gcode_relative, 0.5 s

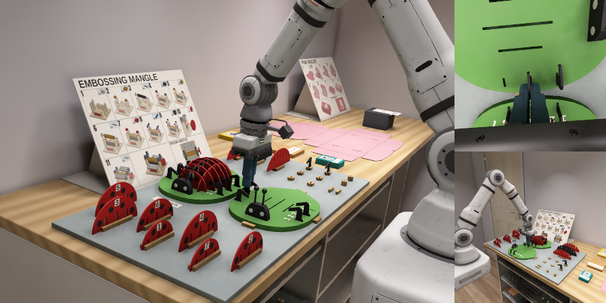R 525 -91 63, 0 1 -100, -1 100 1, 2. Base. Camera -6 884 459, 50 -82 -28, -83 -54 10

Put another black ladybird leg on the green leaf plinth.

G91 G1 X-0.7 Y0.5 Z-10.6 A-0.3 B-0.4 C0.0 S0.2
